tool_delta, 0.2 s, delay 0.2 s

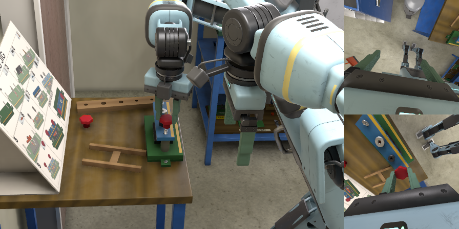R 22 748 1109, 0 100 0, 95 0 -31, 31. L 138 541 744, 0 100 0, -9 0 100, 110. Base. Camera 876, 3 56 83, 100 -5 0

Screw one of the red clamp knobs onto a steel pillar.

R499497504500500500469 L500500500
